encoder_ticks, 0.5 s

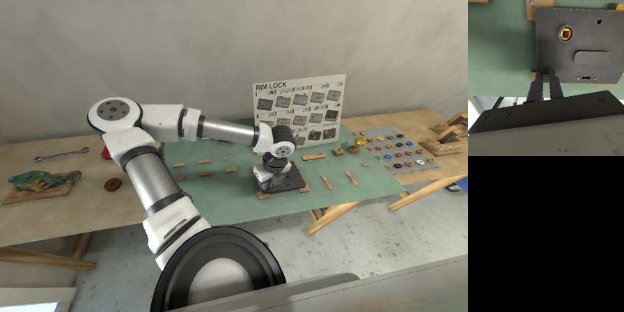R joints -35 106 91 138 80 77 -117, 507 -181 44, 0 0 -100, 26 -96 0, 13. Torso joints 612. Base. Head -10 50. Camera 246 -13 550, 63 -11 -76, -17 -99 0
1645,3252,3087,3619,2963,2928,719,13,612,0,0,2048,1935,2616

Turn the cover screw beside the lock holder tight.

1648,3290,3102,3619,2946,2892,297,2,612,0,0,2048,1935,2616
